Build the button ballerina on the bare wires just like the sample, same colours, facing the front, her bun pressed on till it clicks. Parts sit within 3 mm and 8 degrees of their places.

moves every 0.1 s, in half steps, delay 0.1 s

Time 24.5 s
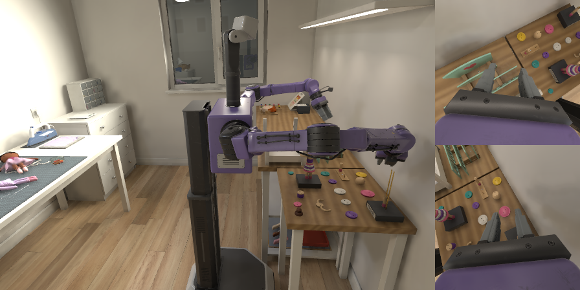C522 R666622494531572563590500456033e572567427 L656609613539582458427500431050e553574654

R483538649503510498500
R484540648503510498500e531492576
R485546645503512498500
R486552644503512498500
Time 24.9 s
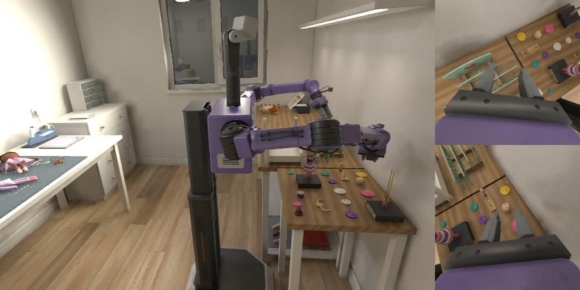C522 R663628518535570562587500450033e577567436 L656609613540582458427500431050e553574654

R488556643503512498500
R490560642503512498500
R490562642505512497500
R490562639505512497500
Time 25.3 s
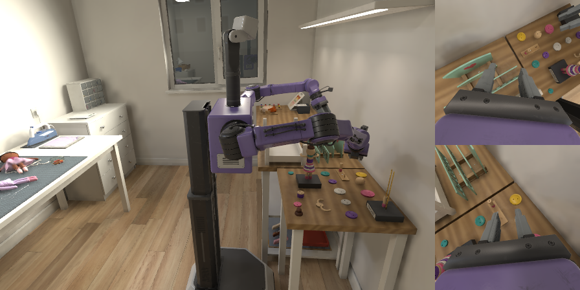C522 R661637540540569560583500445033e582567452 L656609613540582458427500431050e553574654

R492558631502510496500e502526631
R494550617502510496500e495530621
R496538588e493526601
R498526563e491522570
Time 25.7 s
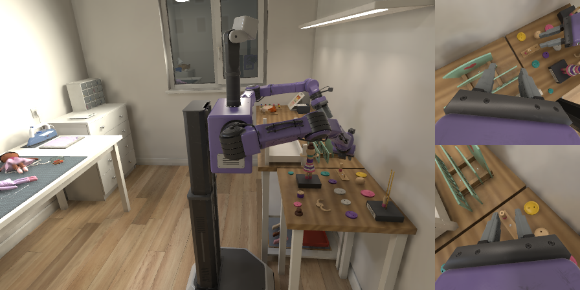C522 R660646561544568559580500441033e583572472 L656609613540582458427500431050e553574654

R499514533502504499500e495514538
R500506514e497506520
Re499502506
hold
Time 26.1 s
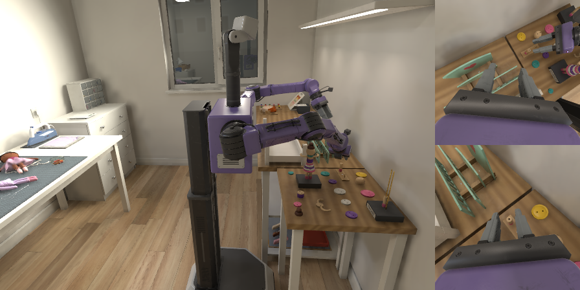C522 R660649567545567559579500439033e582575480 L656609613540582458427500431050e553574654

hold
hold
R502516503
R505532507
R507548510
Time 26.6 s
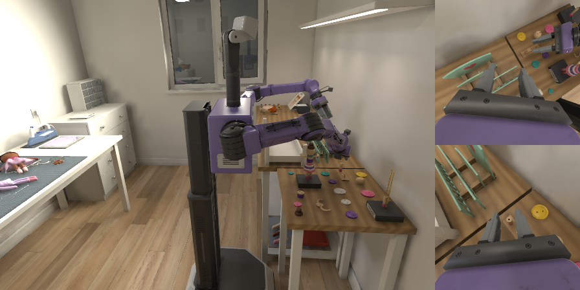C522 R660649567546567559579500439033e582575481 L656609613540582458427500431050e553574654

R506552508
R505544507
R502530503
R500516500
